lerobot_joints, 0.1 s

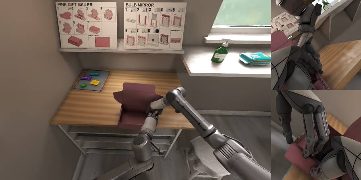R joints 29 25 -31 95 66 -81 -49, 573 -106 811, 0 0 -100, -2 100 0, 6, tips 18 45 134, 25 67 135, 6 67 134, -11 66 131. L joints 6 6 -59 98 -46 -52 61, 502 -92 831, 47 -15 -87, -82 27 -50, 50, tips 13 -18 134, 25 -83 136, 7 -85 135, -11 -84 132. Torso joints 790. Base. Head 2 45. Camera 132 3 1492, 71 3 -70, 4 -100 0
{"right_j1.pos": 28.6, "right_j2.pos": 25.1, "right_j3.pos": -30.7, "right_j4.pos": 95.5, "right_j5.pos": 65.6, "right_j6.pos": -81.1, "right_j7.pos": -49.3, "right_grip.pos": 6, "right_thumb_x.pos": 17.6, "right_thumb_y.pos": 44.9, "right_thumb_z.pos": 134.3, "right_index_x.pos": 25.3, "right_index_y.pos": 67.2, "right_index_z.pos": 134.9, "right_middle_x.pos": 6.5, "right_middle_y.pos": 66.6, "right_middle_z.pos": 134.5, "right_ring_x.pos": -11.1, "right_ring_y.pos": 66.1, "right_ring_z.pos": 130.6, "left_j1.pos": 6.3, "left_j2.pos": 6.1, "left_j3.pos": -59.3, "left_j4.pos": 98.3, "left_j5.pos": -45.6, "left_j6.pos": -51.8, "left_j7.pos": 61.0, "left_grip.pos": 48, "left_thumb_x.pos": 13.2, "left_thumb_y.pos": -18.2, "left_thumb_z.pos": 134.3, "left_index_x.pos": 24.9, "left_index_y.pos": -83.3, "left_index_z.pos": 135.8, "left_middle_x.pos": 6.7, "left_middle_y.pos": -84.7, "left_middle_z.pos": 135.3, "left_ring_x.pos": -11.4, "left_ring_y.pos": -83.8, "left_ring_z.pos": 131.7, "t1.pos": 790.0, "forward.pos": 0.0, "left.pos": 0.0, "turn_left.pos": 0.0, "pan.pos": 2.3, "tilt.pos": 44.7}

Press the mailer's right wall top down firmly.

{"right_j1.pos": 28.5, "right_j2.pos": 25.2, "right_j3.pos": -30.7, "right_j4.pos": 96.0, "right_j5.pos": 65.5, "right_j6.pos": -81.2, "right_j7.pos": -49.0, "right_grip.pos": 0, "right_thumb_x.pos": 16.6, "right_thumb_y.pos": 70.9, "right_thumb_z.pos": 122.3, "right_index_x.pos": 23.3, "right_index_y.pos": 54.2, "right_index_z.pos": 129.9, "right_middle_x.pos": 6.5, "right_middle_y.pos": 59.5, "right_middle_z.pos": 131.5, "right_ring_x.pos": -11.1, "right_ring_y.pos": 64.2, "right_ring_z.pos": 130.6, "left_j1.pos": 6.6, "left_j2.pos": 6.2, "left_j3.pos": -59.5, "left_j4.pos": 103.5, "left_j5.pos": -40.8, "left_j6.pos": -56.7, "left_j7.pos": 55.6, "left_grip.pos": 63, "left_thumb_x.pos": 11.2, "left_thumb_y.pos": -8.2, "left_thumb_z.pos": 134.3, "left_index_x.pos": 24.9, "left_index_y.pos": -93.3, "left_index_z.pos": 135.8, "left_middle_x.pos": 6.7, "left_middle_y.pos": -93.7, "left_middle_z.pos": 138.3, "left_ring_x.pos": -11.4, "left_ring_y.pos": -94.8, "left_ring_z.pos": 131.7, "t1.pos": 789.4, "forward.pos": 0.1, "left.pos": 0.0, "turn_left.pos": 0.0, "pan.pos": 2.3, "tilt.pos": 44.7}
